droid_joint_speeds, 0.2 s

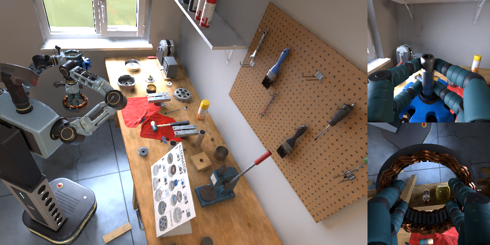R joints -54 146 92 119 126 -94 52, 312 -62 280, 0 0 -100, 82 57 1, 60, tips 17 -41 138, 19 35 138, -19 34 139, -19 -40 138. L joints 46 26 -22 128 -146 62 -68, 544 62 406, 82 -57 0, -57 -82 0, 8, tips 18 11 130, 19 -13 131, -19 -14 131, -19 12 130. Torso joints 729. Base. Camera -463 -845 1281, 68 11 -72, 35 -92 19

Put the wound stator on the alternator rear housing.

[0.01, 0.00, 0.00, 0.01, 0.01, 0.00, 0.01, 0.00, 0.000, 0.000, 0.000, 0.000, 0.000, 0.000, 0.000, 0.000, 0.000, 0.000, 0.000, 0.000, 0.00, 0.00, 0.00, 0.01, 0.00, 0.01, 0.01, 1.00, 0.000, 0.000, 0.000, 0.000, 0.000, 0.000, 0.000, 0.000, 0.000, 0.000, 0.000, 0.000, 0.000, 0.017, 0.013, 0.01]
